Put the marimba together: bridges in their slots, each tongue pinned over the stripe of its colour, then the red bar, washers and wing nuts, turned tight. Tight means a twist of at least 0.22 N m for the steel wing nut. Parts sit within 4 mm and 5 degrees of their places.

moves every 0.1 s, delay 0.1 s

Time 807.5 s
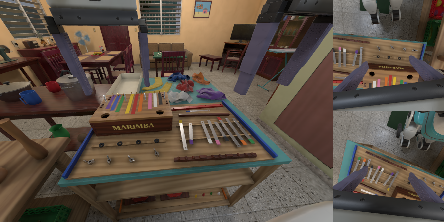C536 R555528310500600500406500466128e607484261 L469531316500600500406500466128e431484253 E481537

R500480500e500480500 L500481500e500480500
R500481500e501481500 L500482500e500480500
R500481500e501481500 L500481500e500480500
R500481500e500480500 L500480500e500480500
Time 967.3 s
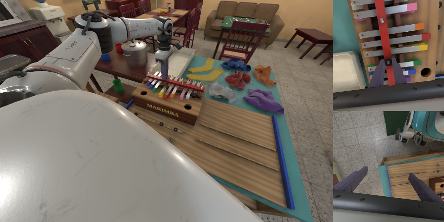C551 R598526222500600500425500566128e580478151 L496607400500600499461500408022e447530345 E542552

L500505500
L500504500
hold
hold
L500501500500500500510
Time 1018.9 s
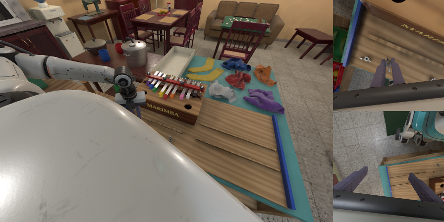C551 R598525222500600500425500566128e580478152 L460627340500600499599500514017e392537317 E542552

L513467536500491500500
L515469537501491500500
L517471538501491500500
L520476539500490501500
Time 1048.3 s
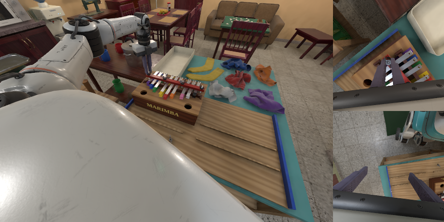C551 R598525222500600500425500566128e580478152 L469604412500600500583500555016e438533344 E542552

L500501501500539500500
L500501501500534500500
L500501500500495500500
hold
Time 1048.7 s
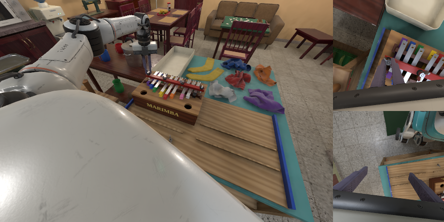C551 R598525222500600500425500566128e580478152 L469605412500600500599500514016e439532344 E542552

hold
hold
hold
L500500501500511500500
L500500501500523500500
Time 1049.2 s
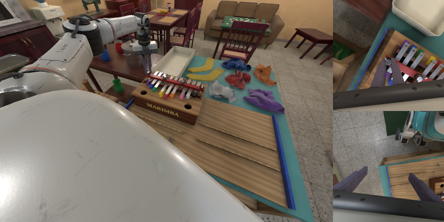C551 R598525222500600500425500566128e580478152 L469605412500600500597500524016e438532344 E542552

L500500500500529500500
L500500500500529500500
L500500500500520500500
hold
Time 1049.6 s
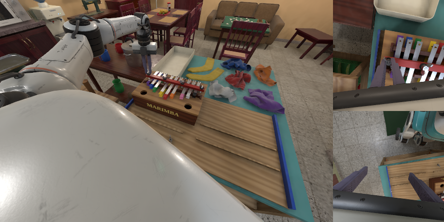C551 R598525222500600500425500566128e580478152 L469605412500600500599500489016e439532344 E542552

hold
L500500500500504500514
hold
hold
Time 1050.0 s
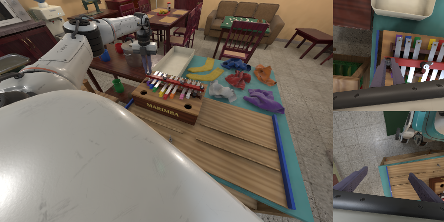C551 R598525222500600500425500566128e580478152 L469605412500600500599500486017e438532344 E542552

hold
hold
hold
L500489499
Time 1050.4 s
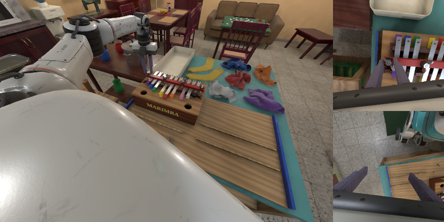C551 R598525222500600500425500566128e580478152 L469605412500600500599500484030e438532344 E542552

L501477496
L506475481500499500500
L512480465500497500504
L515492454500496500500
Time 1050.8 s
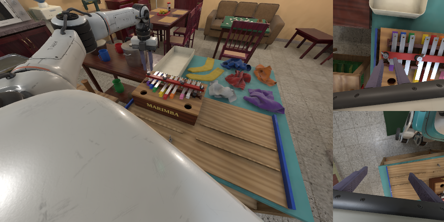C551 R598525222500600500425500566128e580478152 L471596406500600500599500484030e434529343 E542552

L516504449499495500500
L517512448499495500500
L517516448499496500500e483502493
L517519449499496500500e487500494
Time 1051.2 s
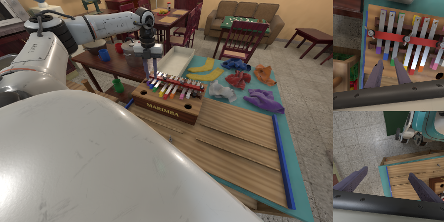C551 R598525222500600500425500566128e580478152 L478598385500600501600501491034e420529338 E542552

L517520449499495500500e491503496
L517520449498495499500
L516520450498495499500
L517520450499496500500
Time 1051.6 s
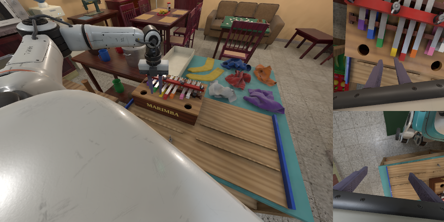C551 R598525222500600500425500566128e580478152 L486606362500600500600500498034e416531336 E542552

L517520450499496500500
L517520450499496500500
L516520450499496500500
L516520450499495499500e521503508
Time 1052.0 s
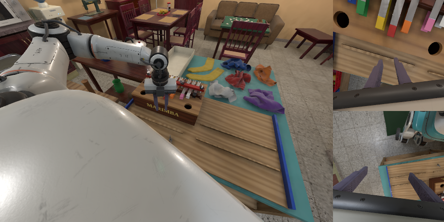C551 R598525222500600500425500566128e580478152 L494615340499600500600501504034e419533338 E542552

L516519451500495499500e526503509
L516521452500496500500e532506511
L515523455499496500500
L512521466499497500500
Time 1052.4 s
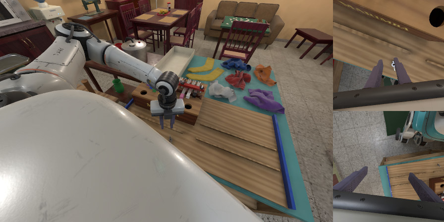C551 R598525222500600500425500566128e580477152 L501624319499600501599501511034e431535342 E542552

L507519479499498500500
L503511490
hold
L500500500500500499500
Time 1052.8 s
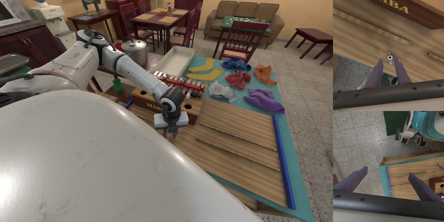C551 R598524222500600500425500566128e580477152 L503631311499600500599501513034e441539344 E542552

hold
hold
L503511502
L505523504
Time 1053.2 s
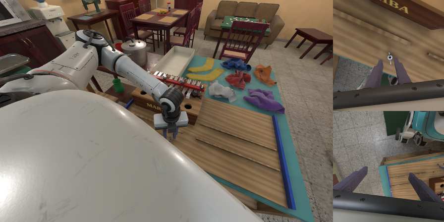C551 R598524222500600500425500566128e580478152 L504631311500600500599500513034e440539344 E542552

L503526503
L501523501
L500514500
hold
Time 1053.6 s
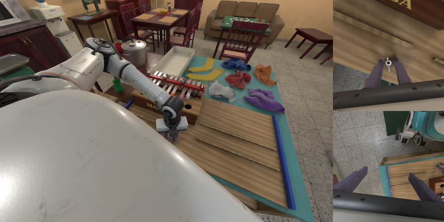C551 R598524222500600500425500566128e580478152 L505642312499600500599501513034e443545344 E542552

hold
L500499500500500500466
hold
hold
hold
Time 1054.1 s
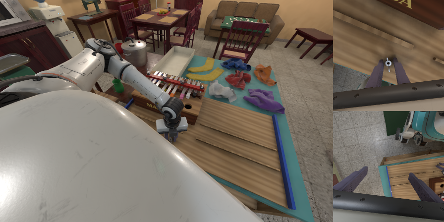C551 R598524222500600500425500566128e580478152 L505642312500600500599500513020e444545344 E542552

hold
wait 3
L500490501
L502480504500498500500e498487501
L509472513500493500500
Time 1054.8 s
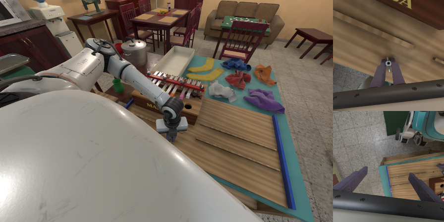C551 R598524222500600500425500566128e580478152 L505640312500600500599500513017e443544344 E542552

L516467523500488500500
L520465528500485500500
L521465530500484500500
L521464530500484500500
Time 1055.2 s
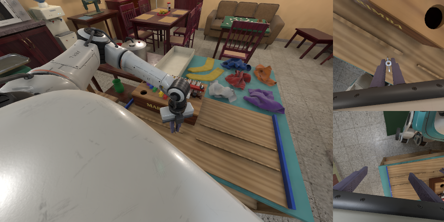C551 R598525222500600500425500566128e580478152 L511626321500600500596500529017e443537344 E542552

L521464529501485500500
L522465530501485500500e515482500
L522467531500484500500e515485500
L523471533500483500500e517490500
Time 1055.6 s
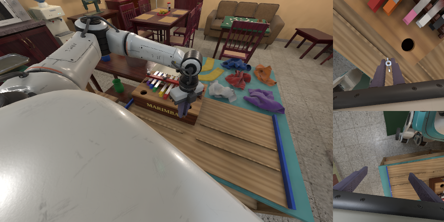C551 R598524222500600500425500566128e580477152 L520610334500600500586500551017e447530345 E542552

L525476536501483500500e522490499
L527482538501484500500
L528487539501484500500
L529493541501484500500
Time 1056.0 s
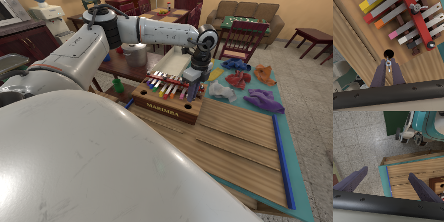C551 R598525222500600500425500566128e580478152 L531600349500600499570501571017e457526344 E542552

L529498541501484500500
L528502540501485499500
L526504538502486499500
L521506531502489500500
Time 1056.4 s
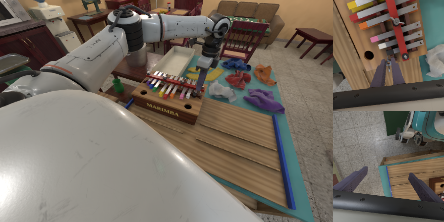C551 R598524222500600500425500566128e580477152 L544598367500600498551502586017e474528341 E542552

L515509522501492500500
L507508512
L502504505
L500501502501500500500
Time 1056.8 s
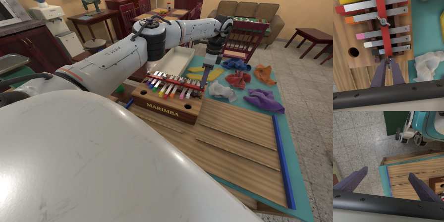C551 R598525222500600500425500566128e580477152 L550600377500600499540501592017e488531336 E542552

hold
hold
L500501501
L500503501
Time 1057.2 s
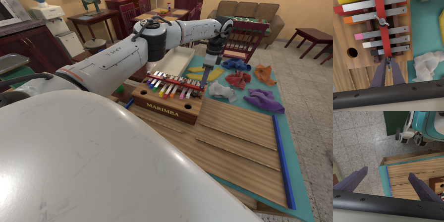C551 R598524222500600500425500566128e580478152 L550601377500600500540500592017e488531336 E542552

L501505501
L501507501
L500507500
L500507500
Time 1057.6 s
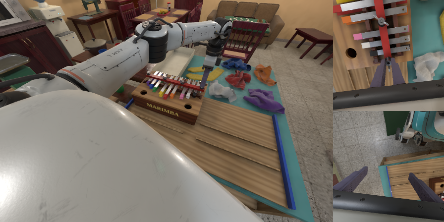C551 R598524222500600500425500566128e580478152 L551603378500600499540501592017e489532335 E542552

L500504501
hold
hold
L500502501501522500500
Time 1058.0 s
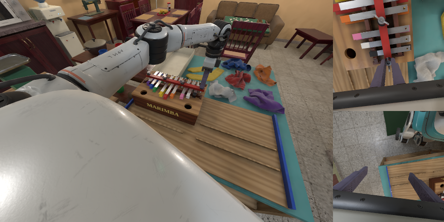C551 R598525222500600500425500566128e580478152 L551604378500600499540501592017e489533335 E542552

L500503501501544500500
L500503501500552500500
L500503501500549500539
L500503501500531500500
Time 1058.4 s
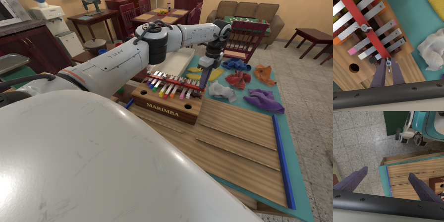C551 R598525222500600500425500566128e580478152 L551604378500600500580500560017e489533335 E542552

hold
L500503501500502500500
L500502500
hold
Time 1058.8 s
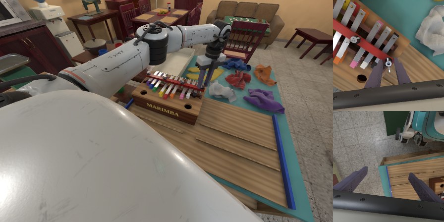C551 R598525222500600500425500566128e580478152 L550605378500600500593501536044e489534335 E542552

hold
hold
hold
L495493507
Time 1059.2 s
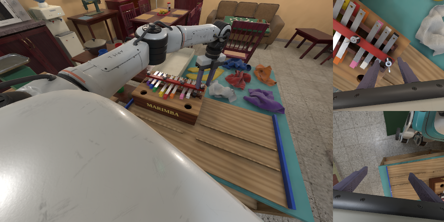C551 R598524222500600500425500566128e580478152 L551605377500600500593500536056e489534335 E542552

L490487513
L488491509
L490498497
L500500481500499500500
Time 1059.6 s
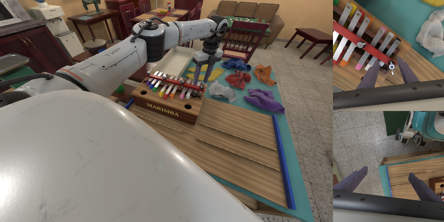C551 R598524222500600500425500566128e580477152 L547601381500600500593500536056e487532336 E542552

L508500468500498500500
L497500468500498500500
L481500478500498500500
L474501498500497500500
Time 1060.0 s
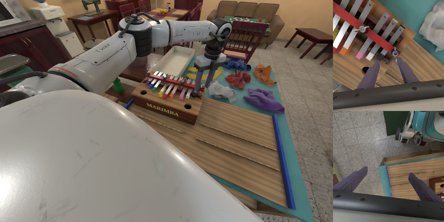C551 R598525222500600500425500566128e580478152 L546601369500600501592499538056e478530340 E542552

L475501514499497501500
L484501525499497501500
L495501530500497500500
L513501524500497500500
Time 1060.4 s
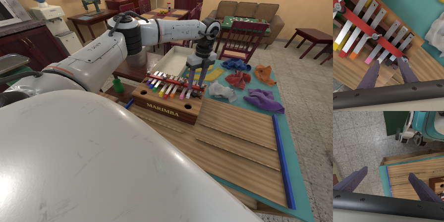C551 R598524222500600500425500566128e580478152 L538601375500600500591500542056e470530343 E542552

L528500510500498500500
L530500487501498500500
L523501470501497500500
L503500466
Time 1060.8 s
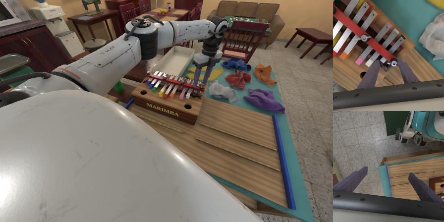C551 R598525222500600500425500566128e580477152 L547602375499600500589500546056e482531338 E542552

L483500475500498499500e465491512
L474500494499497499500e467492510
L474500511499497501500e480500506
L482501523e494504502
